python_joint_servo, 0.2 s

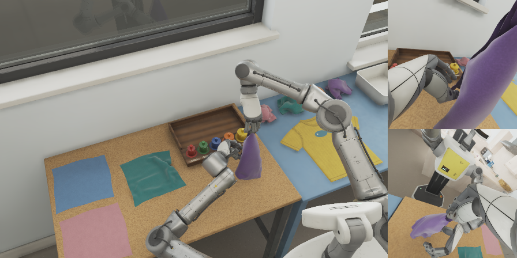R joints 123 29 -101 49 165 -115 -114, 609 -45 328, 0 1 -100, -96 28 0, 0, tips 18 48 134, 24 56 136, 8 49 134, -11 51 132. L joints 53 38 -44 116 45 -59 91, 654 -36 139, -6 -76 -65, -100 8 0, 28, tips 15 -28 134, 25 -73 135, 6 -73 135, -11 -73 131. Torso joints 562. Base. Camera -187 501 1338, 64 -24 -73, -37 -93 -2
right.servo_j([2.146, 0.514, -1.766, 0.858, 2.871, -2.000, -1.982])
right.gripper.move(0.000)
right.move_thumb(0.018, 0.048, 0.134)
right.move_index(0.024, 0.056, 0.136)
right.move_middle(0.008, 0.049, 0.134)
right.move_ring(-0.011, 0.051, 0.132)
left.servo_j([0.928, 0.657, -0.776, 2.027, 0.791, -1.027, 1.586])
left.gripper.move(0.028)
left.move_thumb(0.015, -0.028, 0.134)
left.move_index(0.025, -0.073, 0.135)
left.move_middle(0.006, -0.073, 0.135)
left.move_ring(-0.011, -0.073, 0.131)
torso.move(0.562)
base.move(0.000, 0.000, 0.000)

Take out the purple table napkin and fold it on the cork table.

right.move_thumb(0.022, 0.080, 0.117)
right.move_index(0.020, 0.035, 0.126)
right.move_middle(0.005, 0.040, 0.129)
left.servo_j([0.926, 0.651, -0.779, 2.024, 0.783, -1.026, 1.587])
left.move_thumb(0.015, -0.029, 0.134)
